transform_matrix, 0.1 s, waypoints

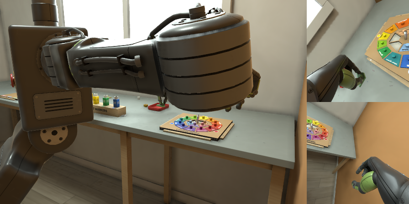R 427 -309 221, 1 0 -100, 100 0 1, 13, tips 15 27 124, 15 67 125, 7 44 74, -10 40 66, -22 39 60. L 583 291 87, -2 9 -100, -99 -14 0, 2, tips 15 -33 124, 16 -55 126, 7 -45 63, -10 -42 56, -22 -41 51. Base. Camera -50 -714 372, 48 84 -23, 87 -50 0
right matrix: -0.004 1.000 0.008 0.427 1.000 0.004 -0.003 -0.309 -0.003 0.008 -1.000 0.221; gripper: 0.013; thumb: 0.015 0.027 0.124; index: 0.015 0.067 0.125; middle: 0.007 0.044 0.074; ring: -0.010 0.040 0.066; little: -0.022 0.039 0.060
left matrix: 0.142 -0.990 -0.016 0.583 -0.986 -0.143 0.090 0.291 -0.092 0.003 -0.996 0.087; gripper: 0.002; thumb: 0.015 -0.033 0.124; index: 0.016 -0.055 0.126; middle: 0.007 -0.045 0.063; ring: -0.010 -0.042 0.056; little: -0.022 -0.041 0.051
base: 0.000 0.000 0.000

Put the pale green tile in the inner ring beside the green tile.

right matrix: -0.009 1.000 0.010 0.427 1.000 0.009 -0.003 -0.309 -0.003 0.010 -1.000 0.222; gripper: 0.012; index: 0.015 0.065 0.125; little: -0.021 0.038 0.059
left matrix: 0.091 -0.996 -0.009 0.609 -0.990 -0.091 0.103 0.229 -0.104 -0.001 -0.995 0.087; gripper: 0.000; thumb: 0.017 -0.043 0.121; index: 0.018 -0.046 0.123; middle: 0.007 -0.044 0.063; ring: -0.009 -0.041 0.057; little: -0.021 -0.041 0.051
